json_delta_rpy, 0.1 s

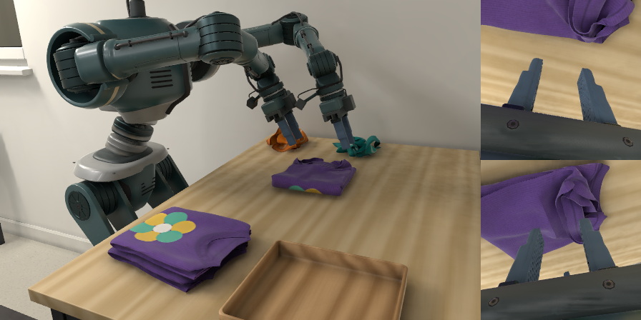R 391 153 903, 42 9 -90, -1 100 9, 40. L 532 164 901, 34 0 -94, -1 100 0, 40. Base. Camera 760 -880 1203, -44 84 -31, 89 45 -4

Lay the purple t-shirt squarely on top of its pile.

{"right": {"position": {"x": -0.3, "y": -15.8, "z": 0.0}, "rotation": {"roll": -0.7, "pitch": 0.2, "yaw": 0.0}, "grip": 0.39}, "left": {"position": {"x": 0.5, "y": -16.2, "z": 0.6}, "grip": 0.39}}
